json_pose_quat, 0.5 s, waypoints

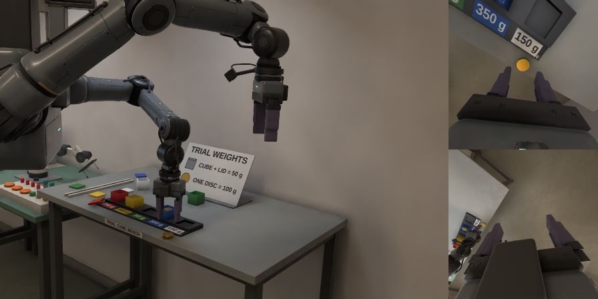R 591 -152 420, 0 0 -100, 0 -100 0, 94. L 396 223 75, 0 1 -100, 89 -46 -1, 50. Base. Camera 290 -1176 595, 19 96 -20, 98 -19 5
{"right": {"position": [0.591, -0.152, 0.420], "rotation": [0.000, 1.000, 0.000, -0.001], "gripper": 0.094}, "left": {"position": [0.396, 0.223, 0.075], "rotation": [0.004, -0.853, -0.521, 0.000], "gripper": 0.050}, "base": [0.000, 0.000, 0.000]}

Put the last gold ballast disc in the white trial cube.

{"right": {"position": [0.591, -0.152, 0.419]}, "left": {"position": [0.395, 0.223, 0.019], "rotation": [0.000, -0.860, -0.511, -0.001]}}
